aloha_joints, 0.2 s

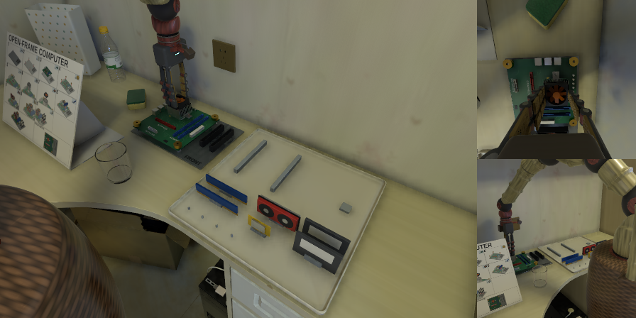R joints -2 47 26 61 1 45 -70, 750 28 877, 0 1 -100, 95 -33 0, 48. Torso joints 313. Base. Camera -2 -407 1379, 70 21 -68, 29 -96 0
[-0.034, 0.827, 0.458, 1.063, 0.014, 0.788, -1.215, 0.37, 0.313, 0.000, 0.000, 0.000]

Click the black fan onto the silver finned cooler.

[-0.033, 0.841, 0.462, 1.058, 0.015, 0.779, -1.217, 0.30, 0.313, 0.000, 0.000, 0.000]
